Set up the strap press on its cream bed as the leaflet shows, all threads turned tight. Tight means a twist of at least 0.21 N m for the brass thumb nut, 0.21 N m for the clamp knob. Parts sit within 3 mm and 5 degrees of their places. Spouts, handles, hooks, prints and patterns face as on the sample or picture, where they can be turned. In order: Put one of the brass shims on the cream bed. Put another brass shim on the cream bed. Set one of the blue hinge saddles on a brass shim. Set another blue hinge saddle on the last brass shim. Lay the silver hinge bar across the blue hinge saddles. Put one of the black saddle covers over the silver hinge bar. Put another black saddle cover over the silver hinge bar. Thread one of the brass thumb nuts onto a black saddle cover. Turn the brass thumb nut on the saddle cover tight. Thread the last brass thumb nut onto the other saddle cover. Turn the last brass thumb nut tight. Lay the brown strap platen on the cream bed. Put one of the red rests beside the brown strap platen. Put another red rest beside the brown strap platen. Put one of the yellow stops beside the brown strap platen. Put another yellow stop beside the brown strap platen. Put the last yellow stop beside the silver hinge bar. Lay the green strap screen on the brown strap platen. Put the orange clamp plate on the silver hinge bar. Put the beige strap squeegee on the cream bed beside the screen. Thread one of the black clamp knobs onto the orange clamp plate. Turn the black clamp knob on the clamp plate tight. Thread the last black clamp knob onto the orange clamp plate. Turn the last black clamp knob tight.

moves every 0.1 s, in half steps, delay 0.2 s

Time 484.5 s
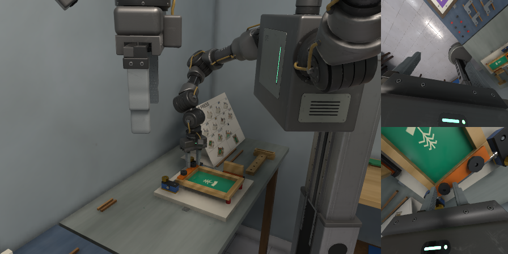C521 R505657543500600500415500447039e512555595 L486532343500600500498500600110e549453338

hold
R500500500500500500461
hold
hold
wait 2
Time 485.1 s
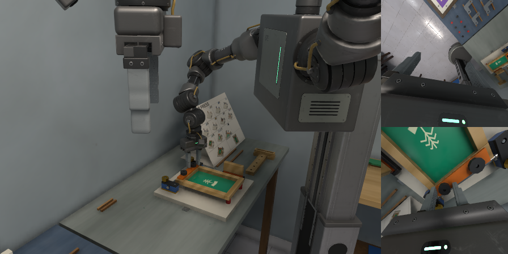C521 R505657543500600500416500446032e512555595 L486532343500600500498500600110e549453338

hold
R500500500500524500500
R500500500500566500500e502500502
R500500500500594500500
R500500500500602500500
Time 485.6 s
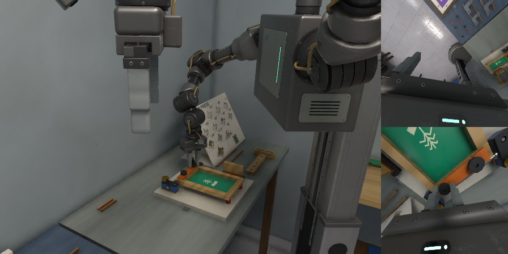C521 R505657543500600500412500452027e512555595 L486532343500600500498500600110e549453338

R500500500500604500500
R500500500500604500500
R500500500500604500500
R500500500500604500500e506504503
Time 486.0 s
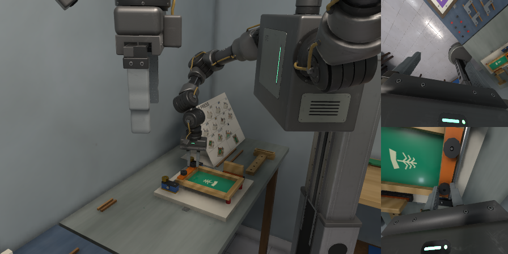C521 R505657543500600500403500524027e514557596 L486532343500600500498500600110e549453338

R500500500500604500500
R500500500500602500500
R500500500500604500500
R500500500500604500500
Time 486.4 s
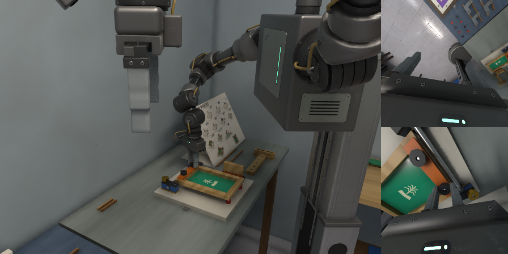C521 R505657543500600500448500585027e516558596 L486532343500600500498500600110e549453338

R500500500500604500500
R500500500500604500500e504504501
R500500500500604500500
R500500500500602500500
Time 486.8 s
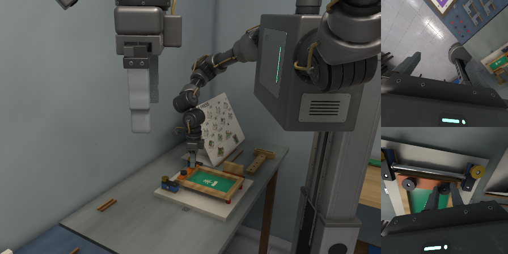C521 R505657543500600500524500597027e518561597 L486532343500600500498500600110e549453338

R500500500500602500500
R500500498500604500500
R500500498500604500500e502506498
R500500498500604500500
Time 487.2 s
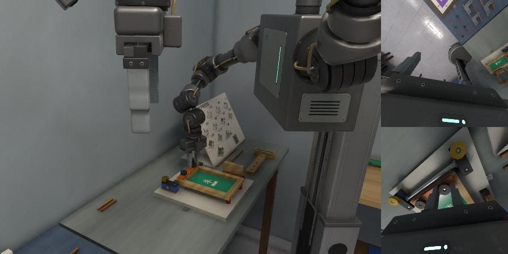C521 R505657543500600500585500552027e519562597 L486532343500600500498500600110e549453338

R500500498500598500500
R500500498500590500500
R500500500500578500500
R500500500500566500500
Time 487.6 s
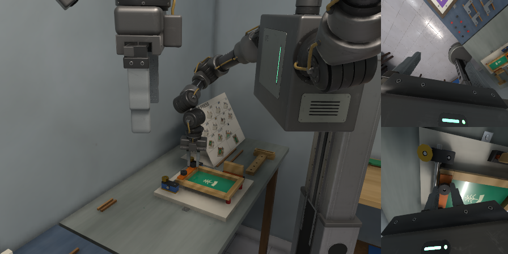C521 R505657543500600500598500479027e520564597 L486532343500600500498500600110e549453338

R500500500500554500500
R500500500500540500500
R500500500500528500500
hold
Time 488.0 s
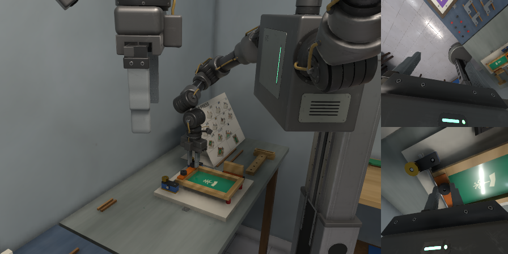C521 R505657543500600500576500435027e522565597 L486532343500600500498500600110e549453338

R500500500
hold
hold
R500500500500512500500
R500500500500520500500
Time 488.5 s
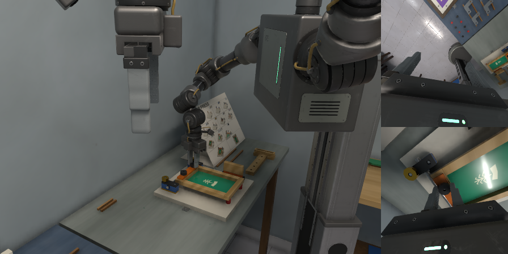C521 R505657543500600500568500426028e522566597 L486532343500600500498500600110e549453338

R500500500500520500500e496496499
R500500500500514500500
R500500500500508500500
hold
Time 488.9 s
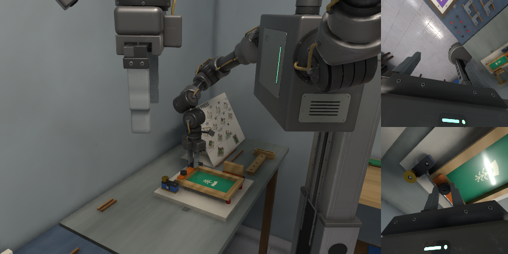C521 R505657543500600500560500420028e522565597 L486532343500600500498500600110e549453338

hold
R500500500500502500511
hold
hold
hold
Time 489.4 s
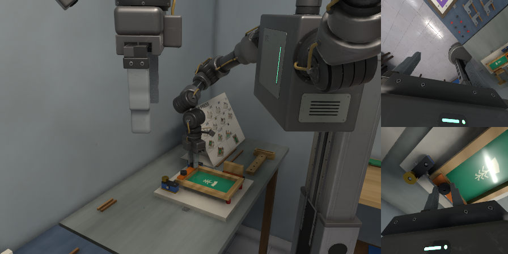C521 R505657543500600500558500419028e521565597 L486532343500600500498500600110e549453338

hold
hold
R502492500
R502480500
R497460506e489472508
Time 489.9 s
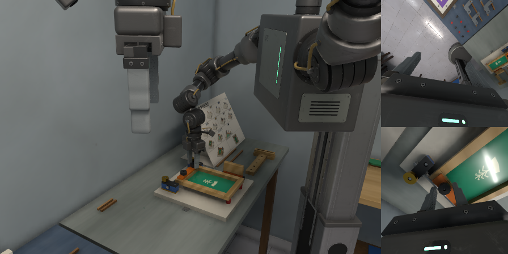C521 R505657543500600500557500418039e521565597 L486532343500600500498500600110e549453338

R492438511e477446514
R486424526e478422523
R476422549e492408533
R467426567500500498536e516416541
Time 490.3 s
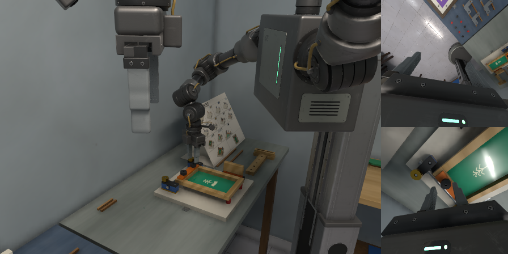C521 R504649544500600500557500418039e519559599 L486532343500600500498500600110e549453338

R461436579e534434542
R458446582
R458456582
R462466573
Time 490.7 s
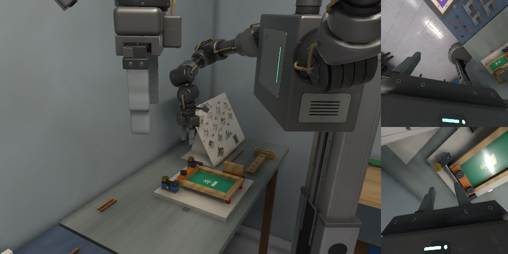C521 R497633557500600500557500418053e521541607 L486532342500600500498500600110e549453338

R468474562
R476482545
R485490530
R491494517
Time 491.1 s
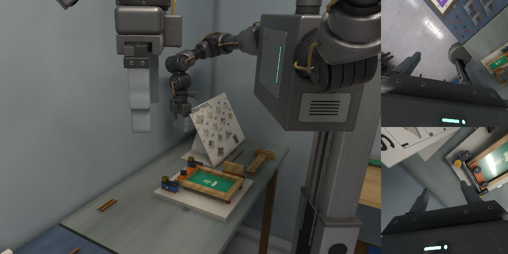C521 R489625573501600500558500418075e528534613 L486532343500600500498500600110e549453338

hold
hold
hold
hold
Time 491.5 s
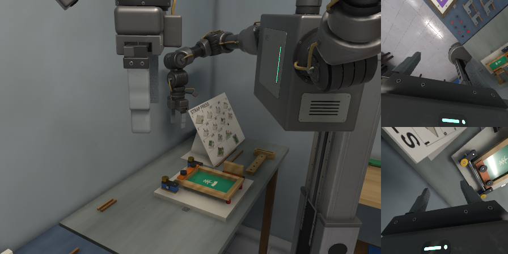C521 R487623578500600500557500418075e529533613 L486532343500600500498500600110e549453338

hold
hold
hold
hold
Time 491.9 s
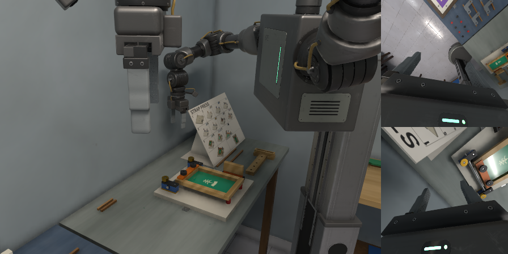C521 R487623577500600500557500418075e529533613 L486532343500600500498500600110e549453338

hold
hold
hold
hold
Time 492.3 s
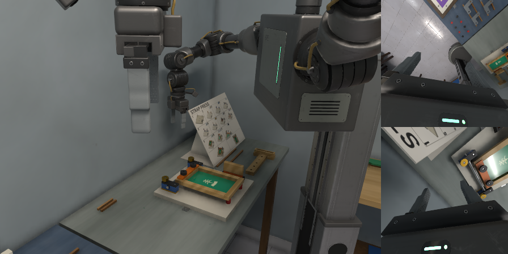C521 R487623577500600500557500418075e529533613 L486532343500600500498500600110e549453338

done
